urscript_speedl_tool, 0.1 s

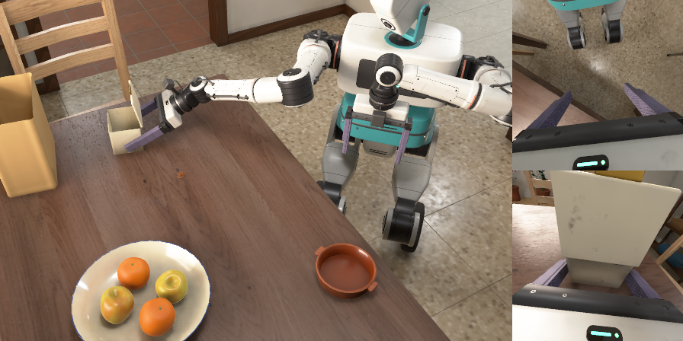R -370 1037 1221, -86 47 -20, -23 0 97, 110. L 309 964 1060, 0 100 0, 95 0 -30, 128. Camera 1815, 0 70 72, 100 0 0

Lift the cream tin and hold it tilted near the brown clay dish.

speedl(in_tool([0.039, 0.001, -0.021, 0.00, 0.00, 0.00]), a=5) # right
rq_move(56) # right
speedl(in_tool([0.000, 0.000, 0.000, 0.00, 0.00, 0.00]), a=5) # left
rq_move(0) # left
